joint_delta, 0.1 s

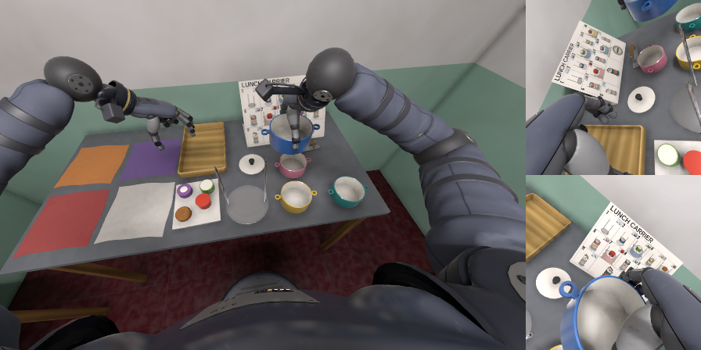R joints 72 41 -55 124 53 -105 66, 499 -143 327, 0 0 -100, 100 0 0, 96, tips 16 -22 117, 21 113 120, 4 111 122, -13 108 121, -28 107 101. L joints 73 53 -60 103 90 -72 -11, 541 182 302, 0 0 -100, -55 84 0, 78, tips 15 0 125, 24 -93 126, 6 -93 125, -10 -40 66, -21 -39 60. Torso joints 735. Base. Head -9 54. Camera 123 -11 656, 58 -9 -81, -15 -99 0

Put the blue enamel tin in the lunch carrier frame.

R582447400502524500602500t498506502i499487504m500496501r500495501l500500500 L511504486500506507501500t500500500i500500500m500500500r500500500l500500500 B500500500 E500499
